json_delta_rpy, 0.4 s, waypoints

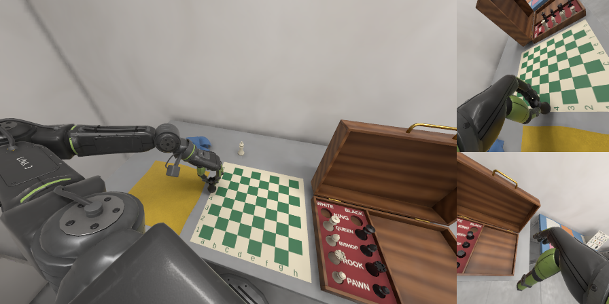R 411 -395 351, 0 0 -100, 100 0 0, 96, tips 15 -12 123, 21 106 124, 4 106 125, -13 107 122, -28 104 102. L 316 301 84, 0 0 -100, -72 70 0, 9, tips 14 -32 125, 24 -57 126, 6 -56 125, -10 -41 59, -21 -41 53. Base. Head 37 43. Camera 86 50 538, 58 44 -68, 60 -80 0

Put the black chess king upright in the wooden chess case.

{"right": {"position": {"x": -0.7, "y": 0.0, "z": 0.0}}, "left": {"position": {"x": 15.2, "y": -42.2, "z": 48.8}, "rotation": {"roll": 0.0, "pitch": -0.1, "yaw": 1.7}, "grip": 0.00, "thumb": {"thumb_x": 0.8, "thumb_y": -6.0, "thumb_z": -1.4}, "index": {"index_x": -0.8, "index_y": 4.6, "index_z": -1.2}, "middle": {"middle_x": -0.1, "middle_y": 2.1, "middle_z": -1.1}, "ring": {"ring_x": -0.1, "ring_y": 0.4, "ring_z": 0.3}, "little": {"little_x": 0.3, "little_y": 0.0, "little_z": -0.1}}, "base": {"forward": 0.0, "left": -0.1, "turn_left": 0.0}}
